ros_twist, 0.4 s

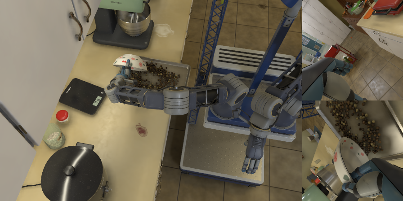R 132 -648 186, -94 -1 33, -33 0 -94, 0, tips 13 33 104, 18 43 106, 3 44 104, -10 46 101. L 589 -99 349, 0 0 -100, -100 0 0, 81, tips 13 10 103, 18 -89 104, 3 -89 105, -11 -90 102. Camera 1013 -343 1341, -51 -11 -86, -20 98 -1

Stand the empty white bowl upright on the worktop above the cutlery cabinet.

right_twist: {linear: {x: 0.047, y: -0.002, z: 0.034}, angular: {x: 0.00, y: -0.68, z: 0.00}}
right_gripper: {position: 0.000}
right_thumb: {thumb_x: 0.000, thumb_y: 0.000, thumb_z: 0.000}
right_index: {index_x: 0.000, index_y: 0.000, index_z: 0.000}
right_middle: {middle_x: 0.000, middle_y: 0.000, middle_z: 0.000}
right_ring: {ring_x: 0.000, ring_y: 0.000, ring_z: 0.000}
left_twist: {linear: {x: 0.000, y: 0.000, z: 0.000}, angular: {x: 0.00, y: 0.00, z: 0.00}}
left_gripper: {position: 0.081}
left_thumb: {thumb_x: 0.000, thumb_y: 0.000, thumb_z: 0.000}
left_index: {index_x: 0.000, index_y: 0.000, index_z: 0.000}
left_middle: {middle_x: 0.000, middle_y: 0.000, middle_z: 0.000}
left_ring: {ring_x: 0.000, ring_y: 0.000, ring_z: 0.000}
